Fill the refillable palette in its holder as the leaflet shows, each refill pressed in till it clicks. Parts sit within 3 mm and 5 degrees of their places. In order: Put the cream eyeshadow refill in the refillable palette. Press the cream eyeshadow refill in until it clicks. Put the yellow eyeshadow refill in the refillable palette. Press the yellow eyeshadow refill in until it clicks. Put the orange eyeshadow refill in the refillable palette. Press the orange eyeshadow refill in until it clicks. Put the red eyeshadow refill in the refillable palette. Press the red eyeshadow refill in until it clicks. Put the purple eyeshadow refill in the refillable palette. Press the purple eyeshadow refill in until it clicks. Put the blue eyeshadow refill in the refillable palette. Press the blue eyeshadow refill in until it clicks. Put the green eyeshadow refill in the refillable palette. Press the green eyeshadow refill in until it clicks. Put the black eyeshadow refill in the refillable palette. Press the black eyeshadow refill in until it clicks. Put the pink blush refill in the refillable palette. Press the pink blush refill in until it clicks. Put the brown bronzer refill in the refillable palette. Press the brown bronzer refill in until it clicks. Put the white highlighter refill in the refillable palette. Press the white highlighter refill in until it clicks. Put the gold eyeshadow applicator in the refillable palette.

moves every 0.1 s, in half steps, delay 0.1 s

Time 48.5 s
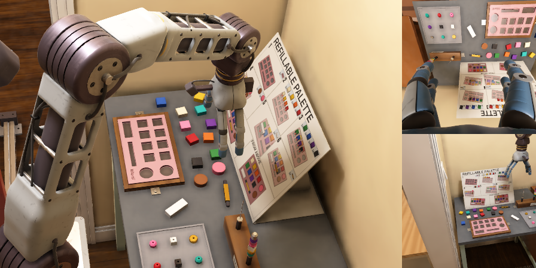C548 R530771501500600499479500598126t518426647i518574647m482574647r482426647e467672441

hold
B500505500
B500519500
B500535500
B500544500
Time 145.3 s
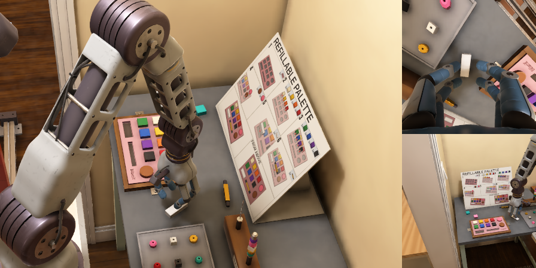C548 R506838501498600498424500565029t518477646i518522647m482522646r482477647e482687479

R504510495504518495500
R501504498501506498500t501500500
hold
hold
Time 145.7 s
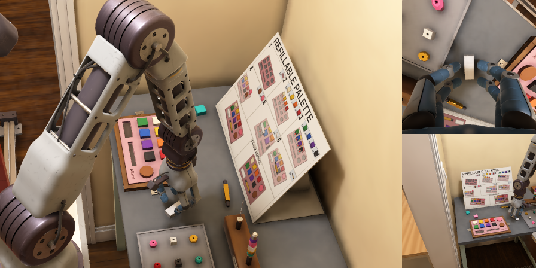C548 R507840500500600500432500573030t518477646i518523647m482523647r482477646e484688479

R500510500
R500522500
R500528500
R500526500
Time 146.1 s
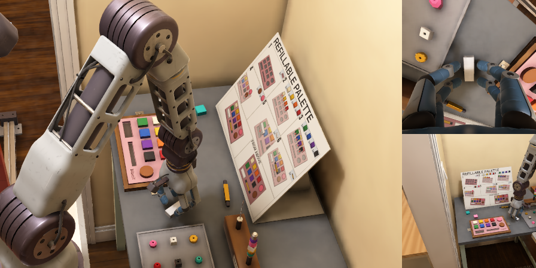C548 R507843500500600500432500573030t519477646i518523647m482523647r482477646e486689480

R500520500
R500514500t500501500i500498500m500498500r500501500
R500506500t500504500i500495500m500495500r500504500
Rm500495500
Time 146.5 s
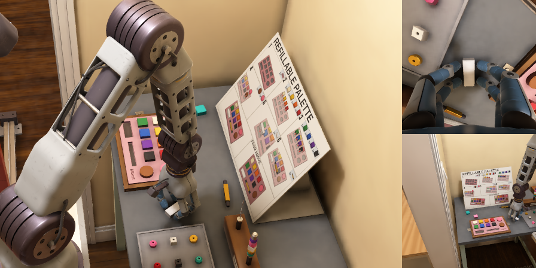C548 R507846500500600500432500573029t519477646i518522647m482523647r482477646e488692482

Rt500504500i500495500m500495500r500504500
Rt500504500i500496500m500496500r500504500
Rt500502499i500495498m500496498r500504499
Rt500512495i500480492m500481492r500518493
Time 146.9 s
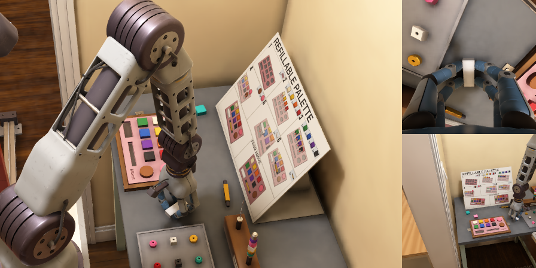C548 R507846500500600500432500573020t519482647i518518647m482518647r482481646e488692483

Rt500522490i500467483m500468483r500531484
R499498502t500526487i500464479m500465480r500536480
R499486504r500536479
R494472511i500466480m500467481r500534480
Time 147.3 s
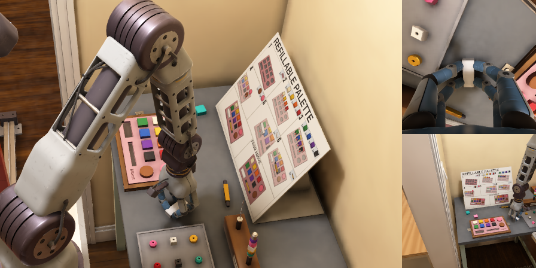C548 R507846500500600500432500573016t519483646i518515646m482515645r482483646e488692483

R483456530500492500500t499523488i500467481m500468482r500533482
R471448551498482499500t499523489m500468483r500532483
R459452575498472496500
R452462590498466496500
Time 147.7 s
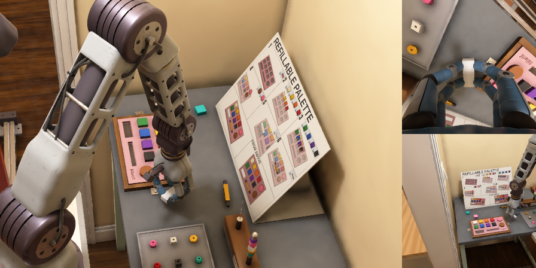C548 R503837508501600499426501567016t518484645i518515646m482515645r482484645e480687481

R445474600498462496500
R444482602498460499500
R443490601497458497500i500468482
R443494601497458497500
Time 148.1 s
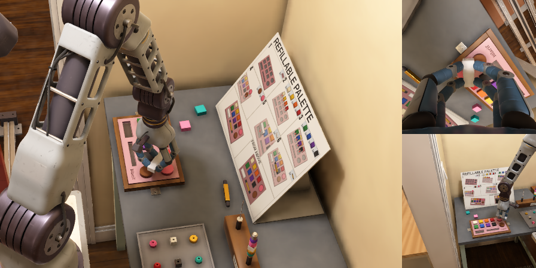C548 R492832528504600498411504545016t518484645i518515646m482515645r482484645e468686488

R443500601498456496500
R444506602497456497500
R445512597497458497500
R450518591495460496500
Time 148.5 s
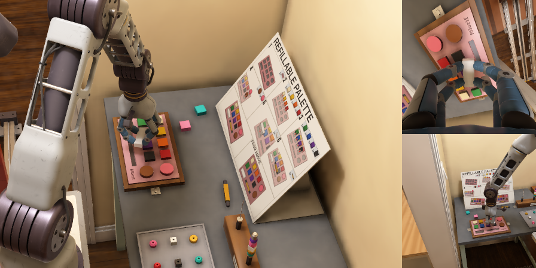C548 R480832548507600497401508515016t518484645i518515646m482515645r482484645e460690498

R459522575495462496500
R467524558497464497500
R481522536498470499500
R490520518498476499500
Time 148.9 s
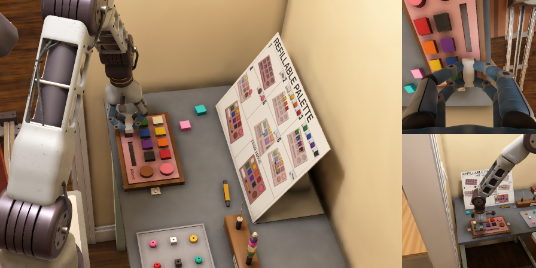C548 R472837563510599497401510488016t518484645i518515646m482515645r482484645e454698509

R498512506498486499500t500522489m500469483
R499504502500494500500
hold
hold
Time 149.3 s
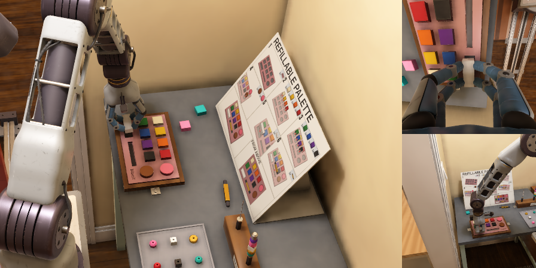C548 R471839564511599497403510479016t518484645i518515646m482515645r482484645e453700511

R501508496
R502514494
R501516496
R500512497
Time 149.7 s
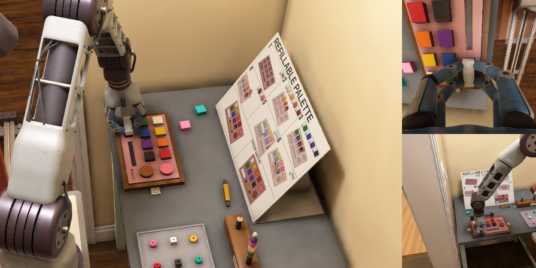C548 R472841563511599497403510479016t518484645i518515646m482515645r482484645e453701511

R500508500
R499506502
R497504503
R496502505
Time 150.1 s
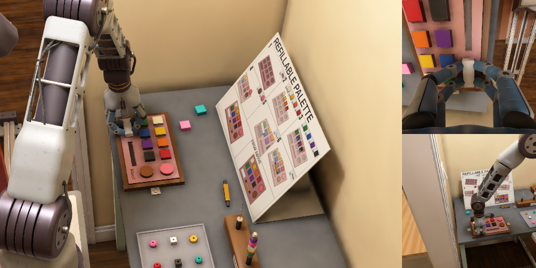C548 R471842563511599497403510480016t518484645i518515646m482515645r482484645e453702512

R500502503502500507500
R503502500504500514500t500518492i499475487m499475488r499525488
R504504498504500517500t500506498i500491497m500491497r500509497
R503502500504500514500t500499500i500500501m500500501r500500501
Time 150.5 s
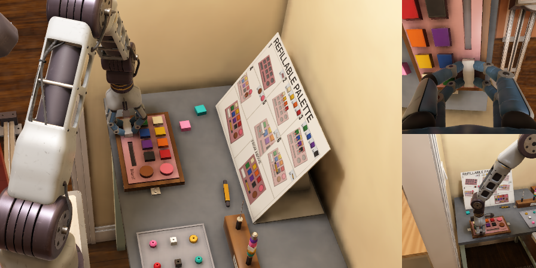C548 R471843564505600498402505480016t518483645i518515646m482515645r482484645e455702512

Ri500501500m500501500r500499500
hold
Rt500500499i500501499m500500499r500500499
Rt500499499i500501499m500501499r500499499
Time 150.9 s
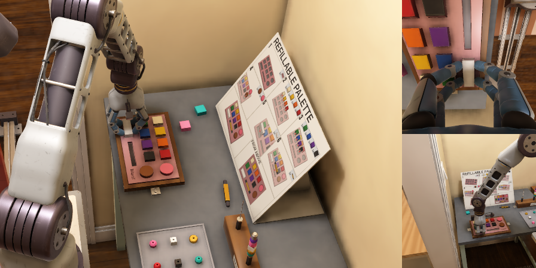C548 R471843564500600500402500480020t519481646i518517646m482518646r482481646e457702512

Rt500498500
hold
Rt500500501
Ri500503501m500502501r500499501
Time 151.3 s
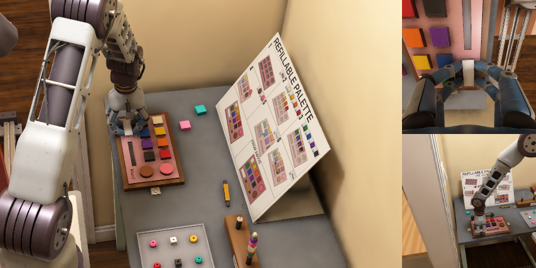C548 R471843564501600500402500480023t519480646i518518646m482519645r482480645e457702512

Rt500499500m500503501r500498501
Rt500499500i500503501
hold
Ri500502500
R500492500i500502500
R498484499i500502500
R494480498
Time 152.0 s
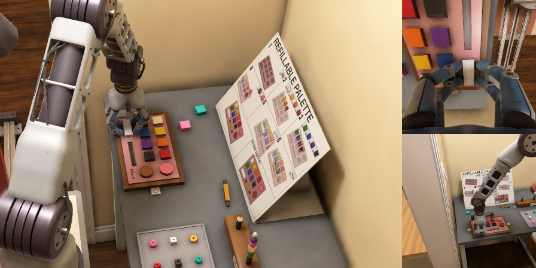C548 R471842564501600500402500480027t519479646i518522646m482521646r482479646e457702512

R487482497t500499500
R480488496m500501500
R475496495
R480506496
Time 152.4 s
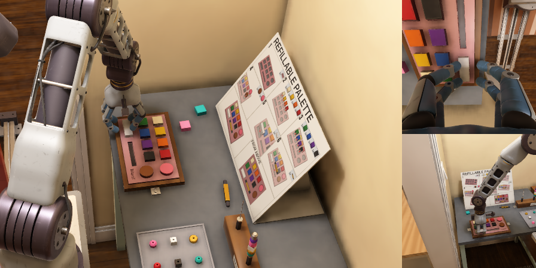C548 R468839563501600500402501480028t519478646i518522646m482521646r482479646e455699510

R487512497
R496518499
R498520499
R500520500
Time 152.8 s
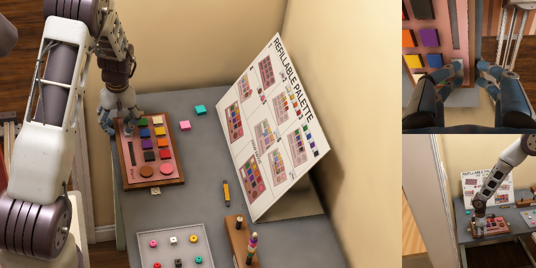C548 R466841562501600500402501480028t519479646i518522646m482522646r482479646e454700511

R500524500t500501500i500496499m500496499r500503500
R498522499500500503500t500505499i500489497m500489497r500509498
Rt500510498i500482494m500482494r500515496
Rt500511497i500482493m500482493r500517494
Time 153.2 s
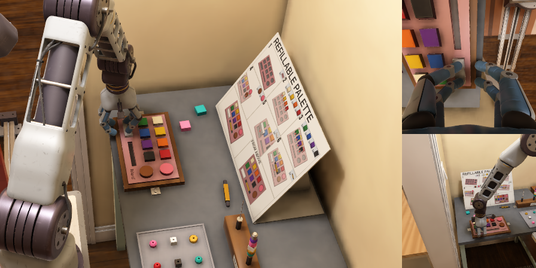C548 R467842563502600501402502480020t519481644i518516645m482516645r482483644e454701511

Rt500509499i500490497m500491497r500510497
R495518496t500495503i500515505m500515505r500486505
R497506495t499493505
R506492489t499494504i500512505m500510504r500490504
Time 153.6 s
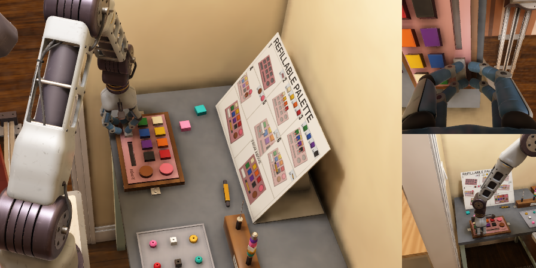C548 R467842563502600500402502480013t519482644i518511644m482512644r482488644e454701511

R526478478t500500502
R549466466500502503500t500504499i500493499m500493499r500507499
R567462454t500515494i500480492m500480492r500520492
R579470446500504500500t500501500i500501500m500501500r500500501
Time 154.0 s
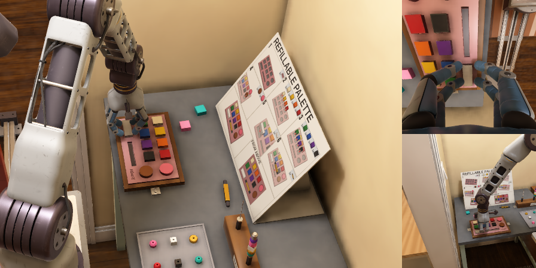C548 R473837558500600500402500480018t518482646i518516646m482516646r482484646e457697507

R585478441500504500500i500506502m500506502r500494502
R587484442500504500500
R585488441500504500500
R585492441498506499500
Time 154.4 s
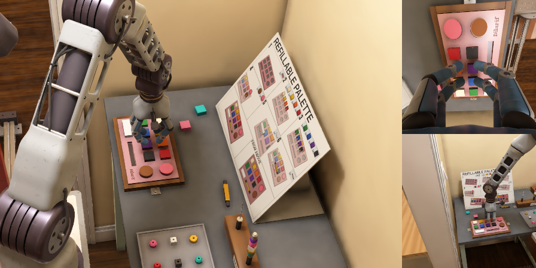C548 R491833546500600501401500483019t518482647i518517646m482517646r482483646e466692498

R587496439498506499500
R588500441
R587502439500504500500
R587504439498506499500
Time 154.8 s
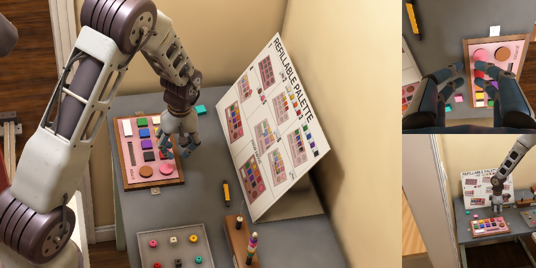C548 R508832534500600500401500486020t518482647i518518647m482518646r482482646e476691491

R587506439498506499500
R587510442498504499500
R583516444500504500500
R577520447500504500500
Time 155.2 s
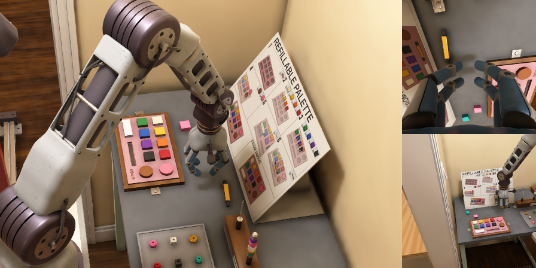C548 R526833521500600500401500490020t518482647i518518647m482518646r482482646e486692484

R563524456498504499500
R547526466498504499500
R529524480
R513520490501504498500
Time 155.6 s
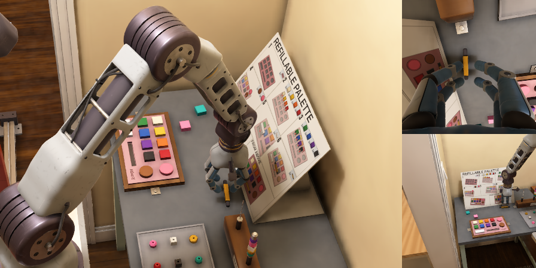C548 R538838513499600500400499493020t518482647i518518647m482518646r482482646e496697481

R504510498
hold
R500500500
hold
R500502500
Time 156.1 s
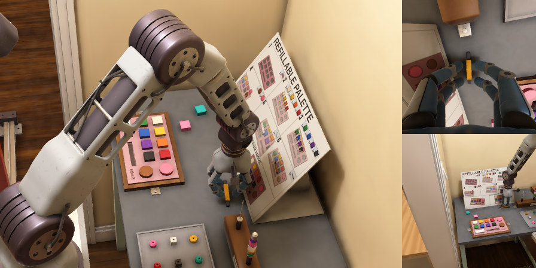C548 R539840513500600501400500494020t518482647i518518647m482518646r482482646e498698481

R500510500
R500522500
R500528500
R502526501500498500500
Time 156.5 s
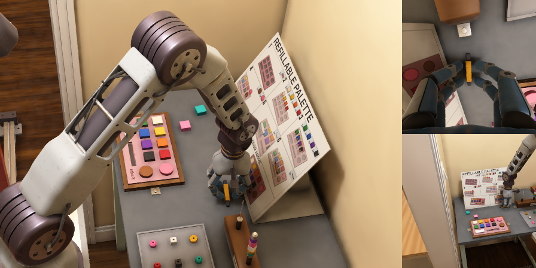C548 R539843512500600500400500494020t518482647i518518647m482518646r482482646e499700481

R502520501
R500514500
hold
R500502500
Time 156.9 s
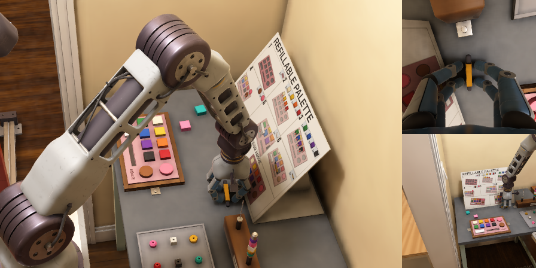C548 R539847513500600500400500493020t518482647i518518647m482518646r482482646e501702483

hold
Rt500504500i500496500m500497500r500503500
Rt500505500i500495500m500495500r500505500
Rt500505500i500495500
Rt500505500i500495500m500495500r500505500
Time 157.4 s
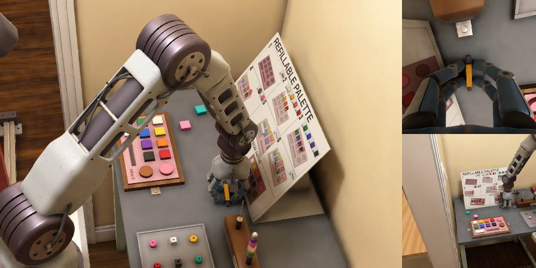C548 R539847513500600500400500493013t518486647i518515647m482515647r482485647e501703483

Rt500504498i500495498m500495498r500505498
Rt500513494i500481491m500481491r500519491
Rt500521488i500469481m500470482r500530482
Rt500521489i500469482m500470483r500530483
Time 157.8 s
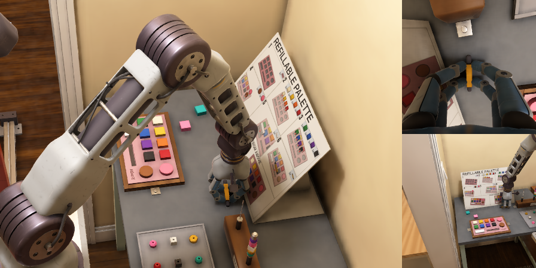C548 R539847513500600500400500493007t518489646i518512646m482512646r482489646e501703483

R499492502t500522488i500468481m500469482r500531482
R496480502t500524487i500466479m500467480r500533480
R482464509498500499500t500524486m500466479r500533479
R463450516497498500500
